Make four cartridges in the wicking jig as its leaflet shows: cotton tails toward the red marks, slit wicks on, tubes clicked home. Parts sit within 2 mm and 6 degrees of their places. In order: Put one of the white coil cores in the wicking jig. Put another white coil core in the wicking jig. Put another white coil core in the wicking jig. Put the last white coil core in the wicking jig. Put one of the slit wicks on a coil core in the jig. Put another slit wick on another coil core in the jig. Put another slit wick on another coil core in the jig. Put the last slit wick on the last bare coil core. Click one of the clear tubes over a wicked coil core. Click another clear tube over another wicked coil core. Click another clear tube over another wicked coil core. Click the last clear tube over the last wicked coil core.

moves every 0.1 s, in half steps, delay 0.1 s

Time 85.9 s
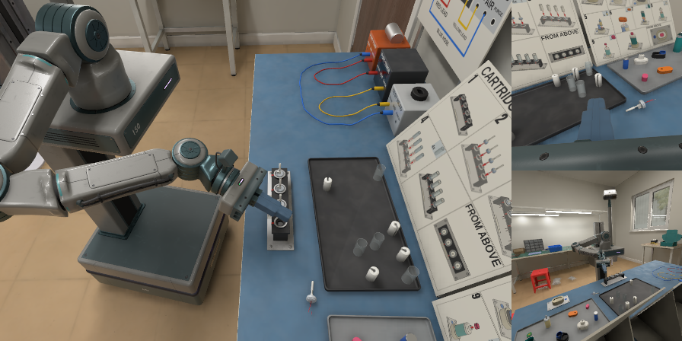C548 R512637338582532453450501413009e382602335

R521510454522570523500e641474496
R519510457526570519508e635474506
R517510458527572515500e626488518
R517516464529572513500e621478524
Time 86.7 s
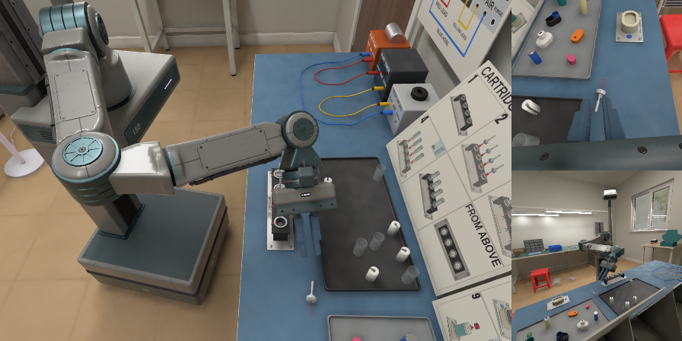C548 R519642321510567427401501487014e433593339

R508542488516534498500e544500523
R503530494507516498500e520498511
R499514499e506498503
Re500498500
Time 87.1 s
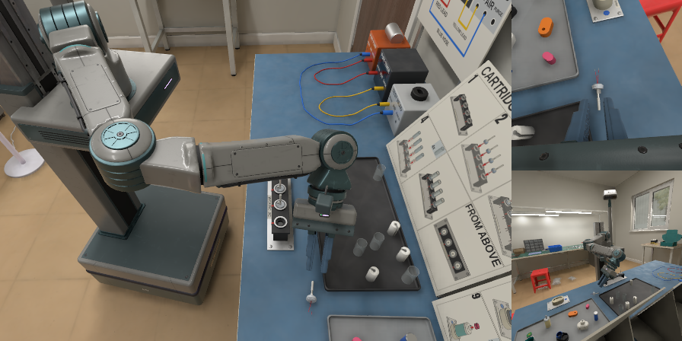C548 R522650316487577437402500520017e443592344

R501502501500500500500
hold
hold
hold
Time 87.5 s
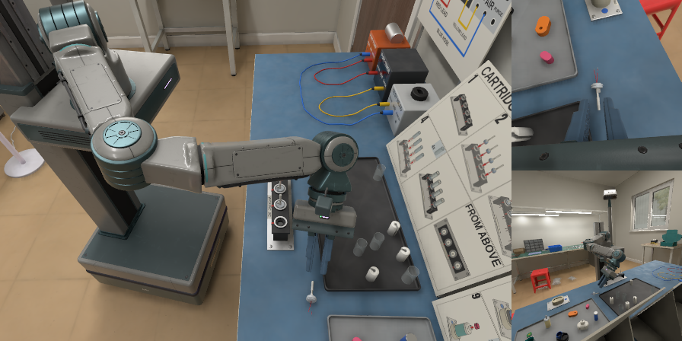C548 R522651316486577438402500521017e444592344

hold
R497516489
R495534479
R494548475
R495548479
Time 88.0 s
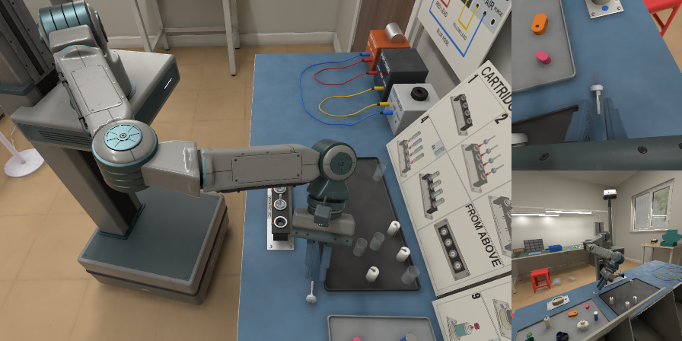C548 R521656314486577438402500521017e443593344

R495536487
R498522496
hold
hold
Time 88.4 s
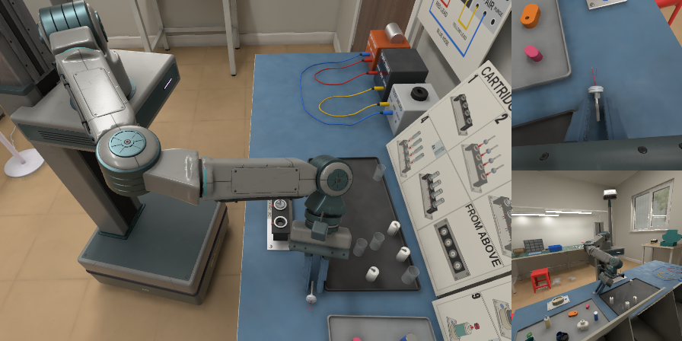C548 R521662311486577438402500521017e443597345

R500500500
R500500500500500500483
hold
hold
hold
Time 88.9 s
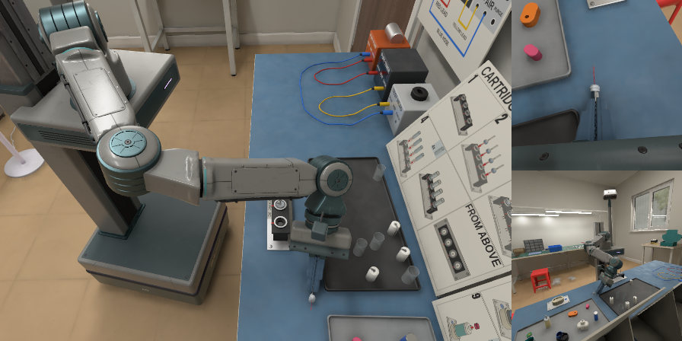C548 R521662312487577438402500521001e443597345

hold
hold
R500484500
R499468501500498500500
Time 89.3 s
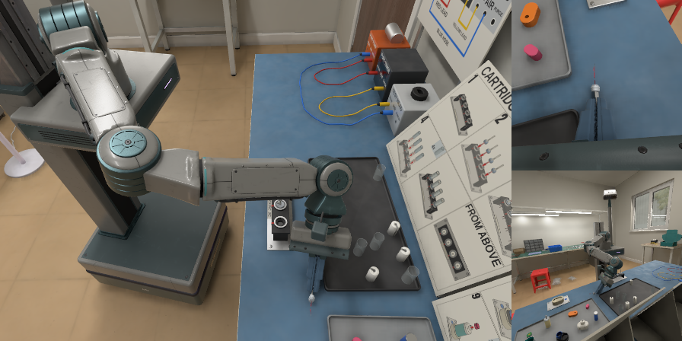C548 R521662312486577438402500521001e443597345

R497454503499480510500
R496452507498460520500
R495458509498442528500
R493468513497434533500e465462478
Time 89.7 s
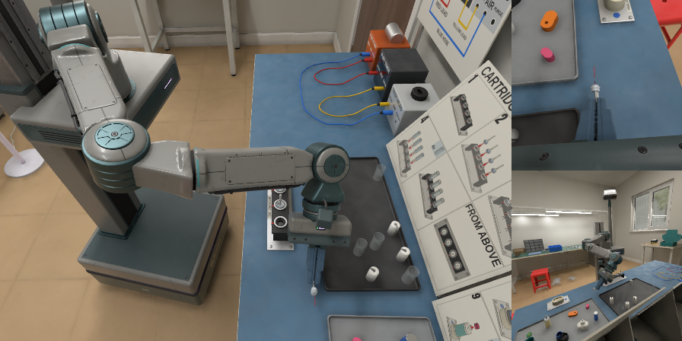C548 R520653313492576435400491503001e441591342

R492478514495430537500
R493482516493430537500
R493482516490430537500
R493484516487430537500
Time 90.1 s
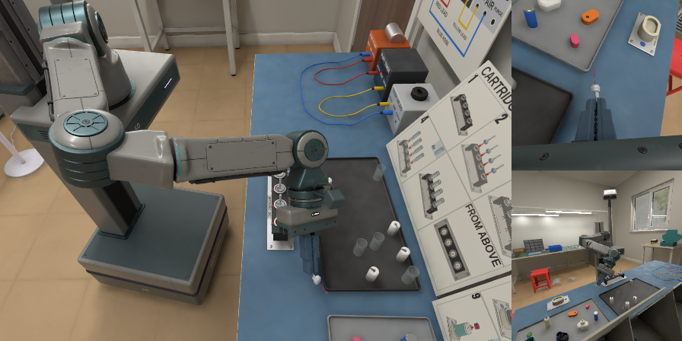C548 R519649315504573432413469462001e434582338

R493486516486430539500e473450491
R493486516484430537500e471452492
R495488517483432536500e474452495
R495488517480432536500e473448497
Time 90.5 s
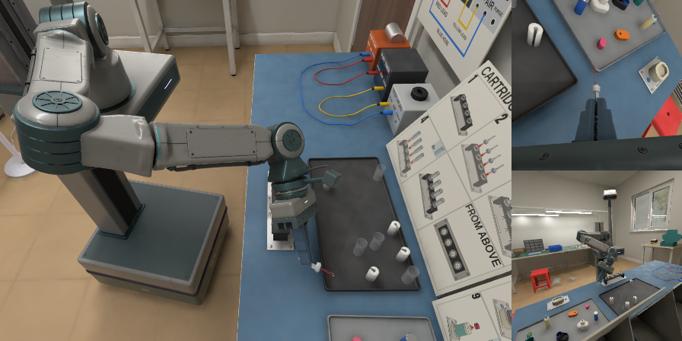C548 R518646319521569431458442430001e428572336

R495490517478432535500e476448499
R496488516475432535500e475448501
R495488517474434533500e479444505
R496490518471434533500e482444508
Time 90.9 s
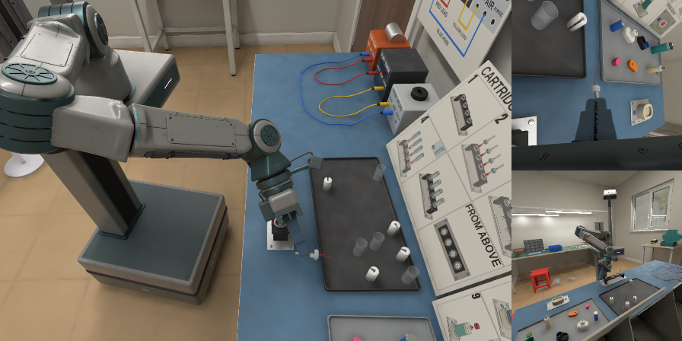C548 R517643322538565434510426433001e423562336

R495490517470434532500
R493490519467434529500
R493490519465434528500
R495490520464434526500
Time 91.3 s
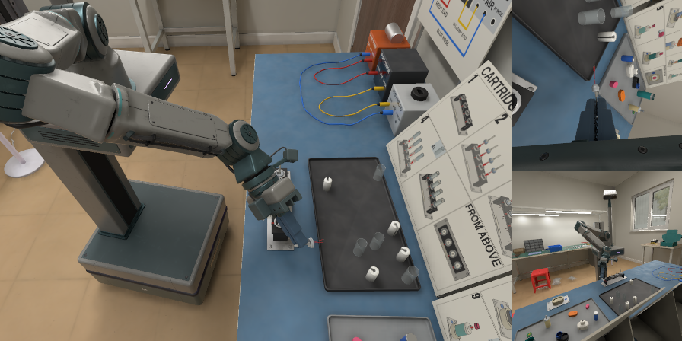C548 R515641326553561442552422465001e420550338

R495490520462436525500e485462510
R494490521460436522500e483468509
R494490521458436521500e482472508
R492490523457436520500
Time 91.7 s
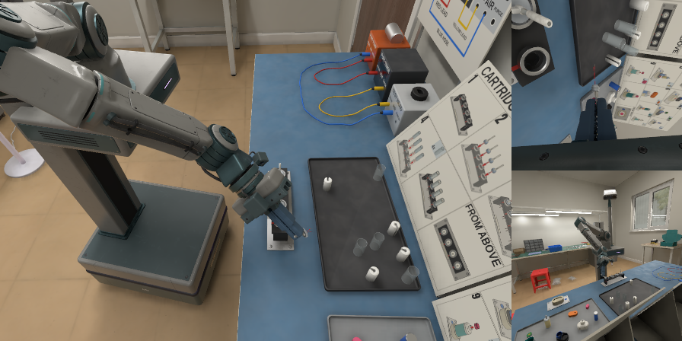C548 R514640330568557453570430516001e417542341

R491490524454436517500
R491490524454438514500
R491490524451438511500
R489490526451438508500
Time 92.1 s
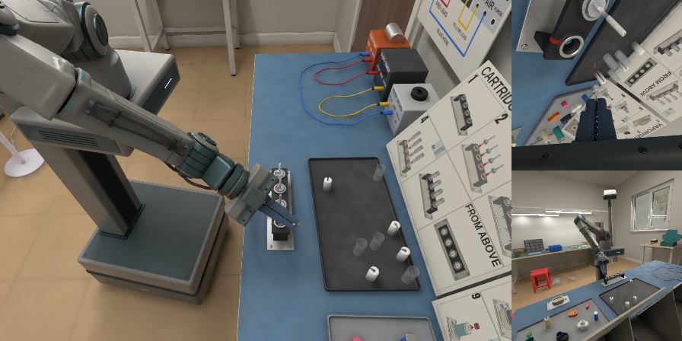C548 R512638335578554467561448560001e414537342

R487490529449438507500e464502494
R485490530449440504500
R485492533453444500500
R484494532460452498500
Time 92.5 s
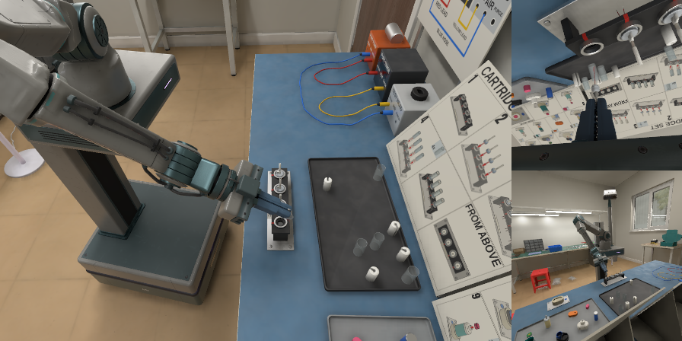C548 R510636341586549485529479594001e407536342

R487502526472468498500
R491506519484482499500
R495506511
hold
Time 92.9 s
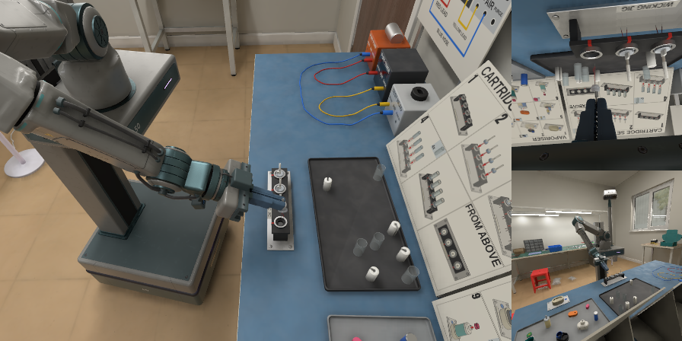C548 R507636346588547497503501600001e403538340

hold
hold
R497500494
R494502492
R496510493
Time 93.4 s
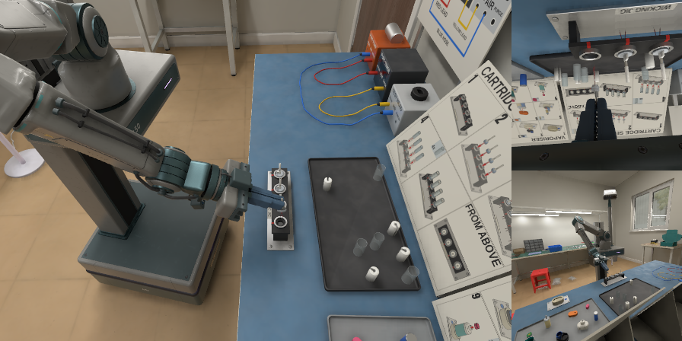C548 R506636346588547497503500600001e402538340

R499518499
R501526501
R500528500
R500528500
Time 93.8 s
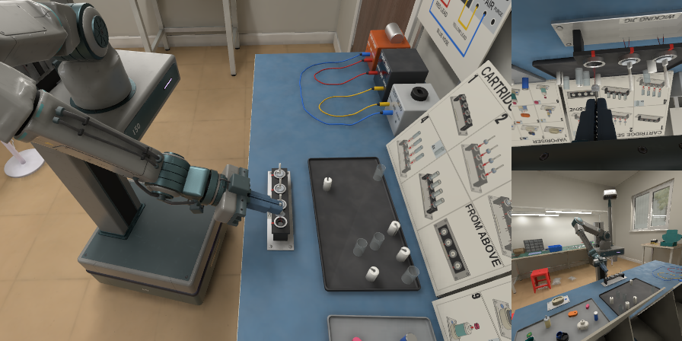C548 R506639345588547497503500600001e402541339

R500526500
R500522500
R500514500
R500508500
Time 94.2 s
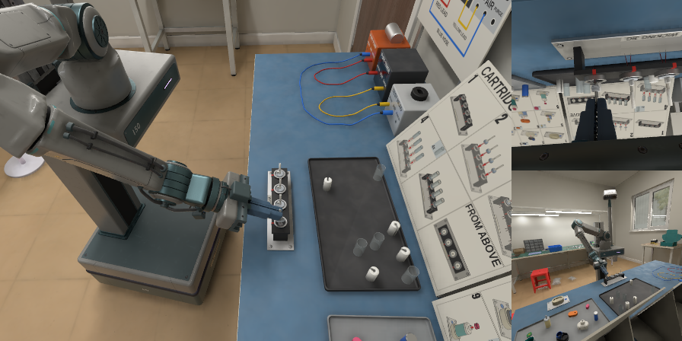C548 R506644345588547497503500600001e404545337

R500508500
R500508500
R500506500
R500506500
